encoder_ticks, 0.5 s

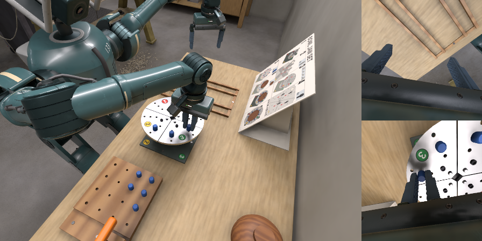R joints 121 14 -110 83 -59 84 -28, 470 -30 132, 0 -1 -100, -100 0 0, 14. L joints 149 65 -125 105 -63 104 158, 380 349 203, 0 1 -100, -84 -54 -1, 106. Torso joints 256. Base. Camera 592 -429 617, -24 62 -75, 91 40 5
3425,2207,802,2994,1379,3005,1732,14,3744,2785,628,3241,1326,3231,3849,106,256,0,0,2048

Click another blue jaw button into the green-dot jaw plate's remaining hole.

3406,2208,793,3005,1363,2983,1739,0,3742,2783,628,3238,1326,3230,3848,106,256,0,0,2048
